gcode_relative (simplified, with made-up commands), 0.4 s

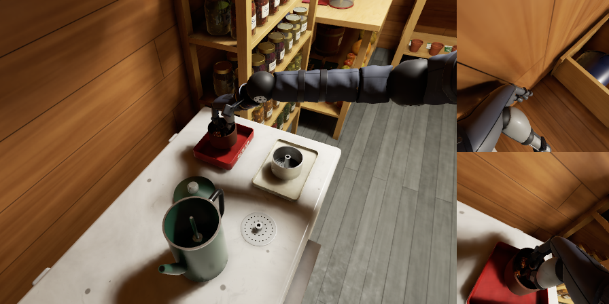R 674 -352 82, 11 3 -99, 97 -24 10, 5, tips 15 35 124, 24 55 126, 6 55 125, -10 42 56, -22 42 51. L 455 344 410, 76 -63 12, -59 -76 -26, 96, tips 15 12 123, 21 -106 124, 4 -106 125, -13 -107 122, -28 -104 102. Camera 335 173 649, 36 -58 -74, -88 -47 -6

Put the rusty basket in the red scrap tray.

T1 G91 G1 X-0.2 Y0.1 Z-24.9 A0.0 B0.0 C0.0 S0.0
